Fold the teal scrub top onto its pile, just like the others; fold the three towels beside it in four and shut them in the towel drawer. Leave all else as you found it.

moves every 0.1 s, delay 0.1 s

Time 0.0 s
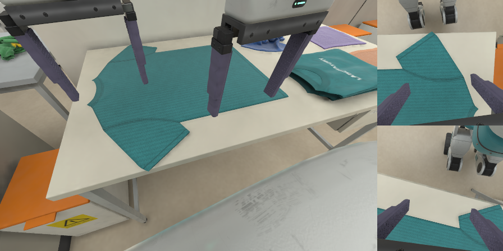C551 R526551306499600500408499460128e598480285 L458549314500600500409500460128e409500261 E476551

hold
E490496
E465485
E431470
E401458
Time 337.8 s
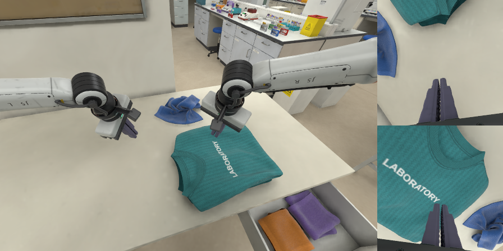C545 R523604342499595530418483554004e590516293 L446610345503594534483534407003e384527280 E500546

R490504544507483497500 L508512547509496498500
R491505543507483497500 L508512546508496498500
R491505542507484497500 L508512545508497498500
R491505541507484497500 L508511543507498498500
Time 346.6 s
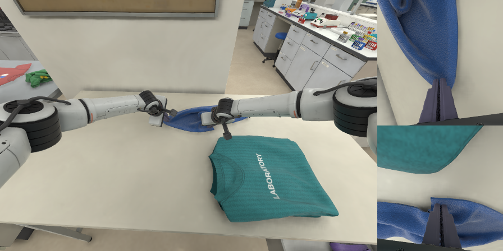C545 R527636381493584553401500488003e579540300 L473636393512584553481555418003e424552300 E500546

R521502497499504499500 L521502502500504500500 B500500512
R518502497 L519502502500503500500 B500500510
R515502497500502500500 L516502502500502500500 B500500508
R514502497500503500500 L514502501500502500500 B500500506
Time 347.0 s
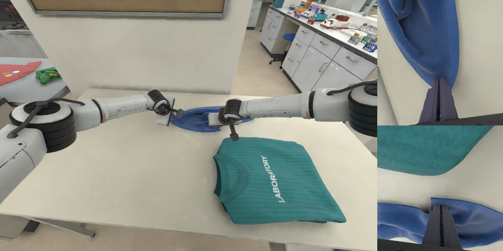C545 R534636380495585553400500491003e583540299 L480636394514584553478555419003e429553301 E500546

R511502497 L511502501500502500500
R509502498499502500500 L510502500
R508502498 L508502500499501500500
R506502499 L506502500
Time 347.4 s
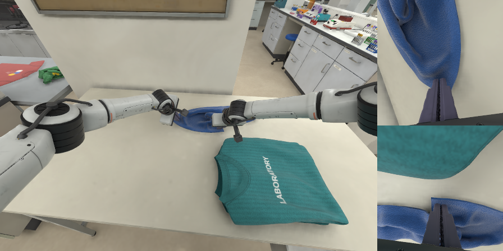C545 R538636379497585553400500494003e585539298 L484636394515584553476555420003e433554301 E500546

R503502499
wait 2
R500500500500500500500 L500501500
hold
R498501501 L498501500
R495501502500499500500 L494501500500499500500
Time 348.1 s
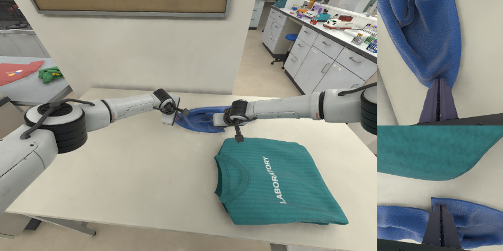C545 R538636378497585553400500494003e586539297 L485636394515584552476554420003e434554301 E500546

R490501502 L489501500500498500500
R486501502500498500500 L485501500500498500500
R483501502500497500500 L482501499500498500500
R480501503500497500500 L478501498500497500500
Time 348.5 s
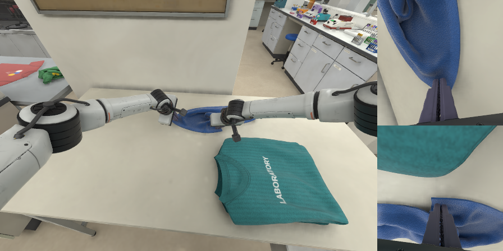C545 R534636379495584553400500492003e582540299 L480636394514584553478555419003e429553301 E500546

R477501502500497500500 L476501496500496500500
R476500501500497500500 L474501495499496500500
R475500500500496500500 L473501494499496500500
R474501499500496500500 L472501493500496500500
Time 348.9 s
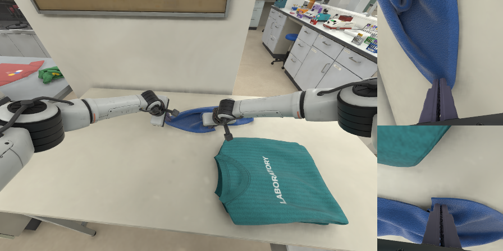C545 R525636380493584553401500488003e578541300 L471635392512584553482555418003e422551300 E500546

R474501497500496500500 L472500490500497500500
R474500494500496500500 L473500488500497501500
R476500492500496500500 L474501486500496501500
R477501489500496500500 L476501484499496500500
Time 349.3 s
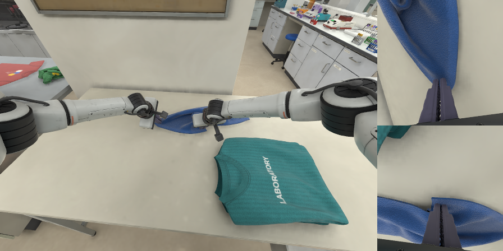C545 R513635378490585552402500481003e570542301 L458635387508584554486555418003e409549296 E500546

R480501486500497501500 L478500481499497500500
R481500483500497501500 L480501478500498500500
R484500481500497500500 L483501476500498500500
R486501480500497500500 L486500476499498500500
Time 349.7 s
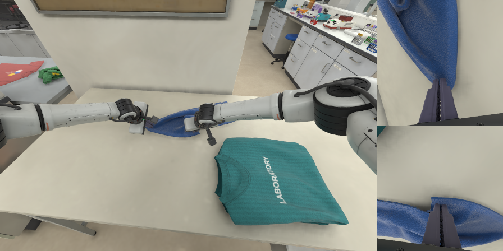C545 R505636372487584552403500477003e568541302 L449635380506584554490555417003e400547292 E500546

R489501479500498500500 L488500475499498500500
R491500478499498500500 L490501474e481494487
R492500477499498500500e501494500 L491501474500499500500
R494500478 L493500476
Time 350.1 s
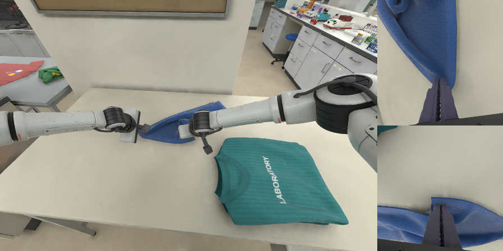C545 R500635363485584551404500473003e568540302 L443635369505584554492555417003e391545286 E500546

R494501479500499500500 L495501478
R496501481500499500500 L496501480
R497500484500499500500 L497500483
R498500487500499500500 L498501486
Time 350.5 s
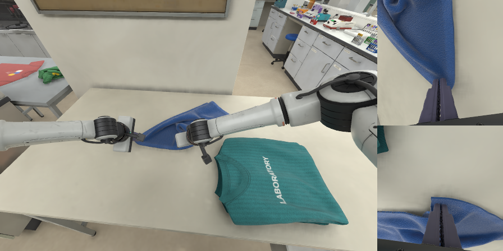C545 R497636354484584551404500471003e569539302 L441635359505584555493555417003e385545281 E500546

R499501491 L499501490
R500501494 L499501494
L500501497
hold
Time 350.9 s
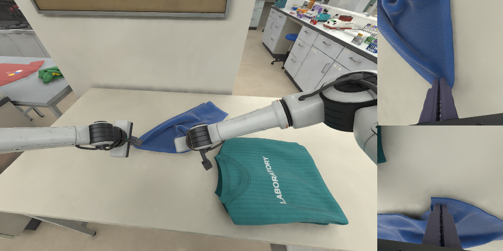C545 R497636350484584551404500471003e570539302 L440635354505584555493555417003e383545279 E500546

hold
hold
R499500499499500500500 L499500500
R497500497499501501500 L497500499
R495500495499501502500 L495500498500500501500
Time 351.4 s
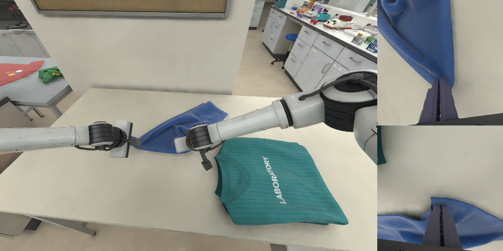C545 R496636349484585551404499471003e570539302 L440635354505584554493554416003e382545278 E500546

R493501493499502503500 L493500498
R491501491499503504500 L492501497500501501500
R489500489498504505500 L490501497
R487500487497504506500 L488500496499501501500
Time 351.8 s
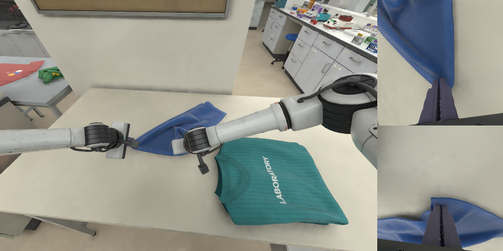C545 R493636346481585550403494475003e570540302 L437635353504584554491555417003e381545277 E500546

R486500486497505507500 L486500495499502502500
R484500484497506507500 L485501495500502502500
R483500482496506507500 L483500494500502502500
R481500480496506508500 L483500493500502502500
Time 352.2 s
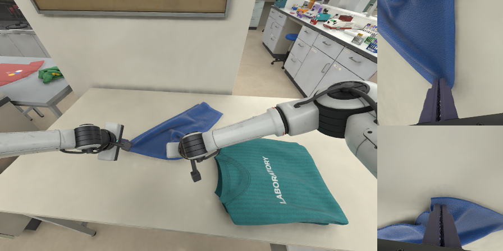C545 R486635338476585547403482484003e569544301 L430635350503584554487554417003e376544272 E500546

R481501480496507508500 L482500493500502502500
R479500479495507508500 L481500493499502502500
R478501478495507508500 L481500492499502502500
R478501477495508508500 L481501491500502503500
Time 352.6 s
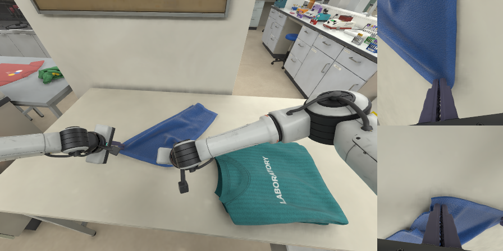C545 R478635330472585545405471495003e567548301 L423635348503585553483553417003e373543267 E500546

R477501476494508508500 L481501491500502503500
R476501476494508508500 L481500491499502503500e493495488
R476501476494508508500 L481500490499502503500e492493486
R477501476493508508500 L482500490499503503500
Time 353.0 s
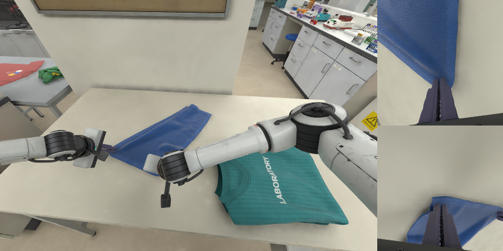C545 R468635319467585542409460510003e562554301 L414635343501585553478552417003e369541261 E500546

R476501475493508508500 L482501490499503503500
R477501476493507507500 L482500490499502502500
R477501477493507506500 L483500490499502502500
R478501478493507506500 L485501490499502503500
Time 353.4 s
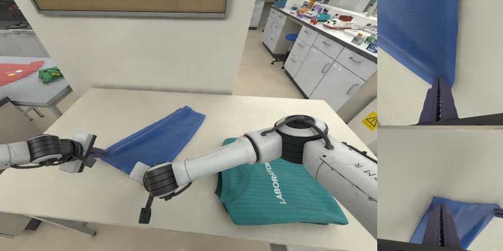C545 R458636309462585537416452525003e556560299 L407635339500586552474550417003e366540254 E500546

R479501479493507506500 L486501491499502503500
R481501481494507506500 L486500491499502502500
R482501482494506505500 L487500491499502502500
R484501484495505504500 L489500492499502502500
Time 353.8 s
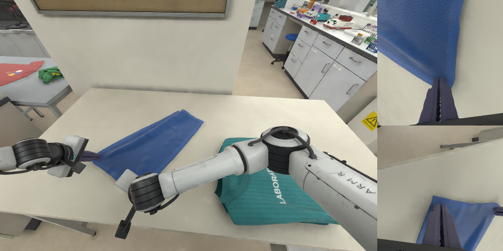C545 R448636299458585532425448540003e548567295 L400635334498586551468548418003e364540247 E500546

R486500485496504504500 L491500494499501502500
R488500488496504503500 L492500495
R490500491496503503500 L493500496500501501500
R493501493 L495500497500501501500
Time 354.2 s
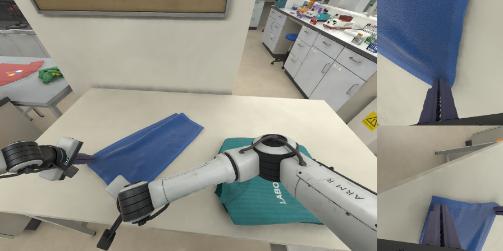C545 R443636294456585530429447547003e545570294 L397635332497587550467546418003e363540244 E500546

R496501496499501501500 L498500498
R498501498
hold
hold
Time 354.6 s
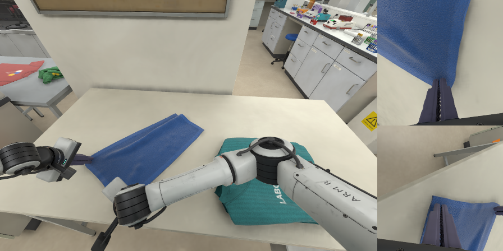C545 R441636292455585529431447548003e544571293 L396635331497586550466546418003e363539243 E500546

hold
R501495501500500500530 L500495500499500500530
R503489503 L501490499
R505484505499500499500 L502486498499499499500
R507483506499500498500 L502485498
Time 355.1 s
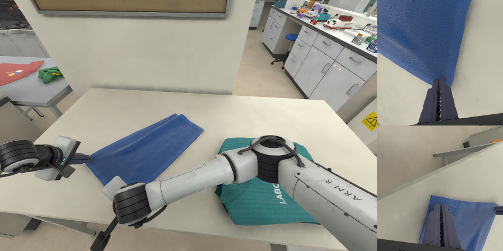C545 R442633293455585529431447549021e545569294 L396633331497587549466545418003e362539241 E500546

R508486508500500498500 L503488497498498499500
R511490511500501497500 L505491495497496499500
R515491515500501497500 L508492493498495499500
R518491519500501497500 L510494491498493498500
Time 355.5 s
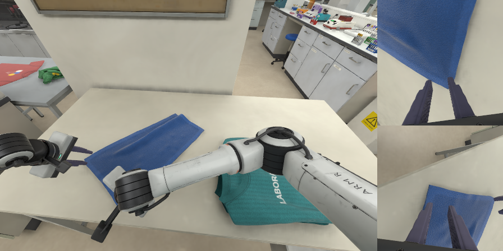C545 R446627297459586529429450549033e548564297 L398627329496588546470543415033e362538240 E500546

R522493523499501496500 L511495489497491498500
R524493525499501496500 L514494488496491497500
R526493528499501496500 L515495486496490497500
R527494529499501495500 L516496485496488497500
